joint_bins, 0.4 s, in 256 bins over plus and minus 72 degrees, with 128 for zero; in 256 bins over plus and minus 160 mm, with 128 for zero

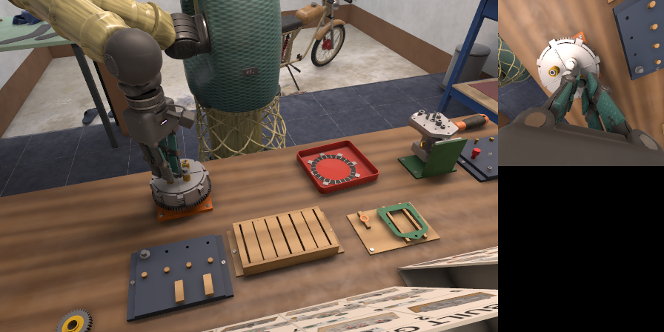R joints 141 46 38 98 -58 -77 170, 742 -345 112, 0 1 -100, 68 -73 -1, 15. Torso joints 456. Base. Camera 1266 -307 529, -73 19 -65, 29 96 -4

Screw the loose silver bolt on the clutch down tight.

122 132 139 127 123 121 64 34 128 128 128 128
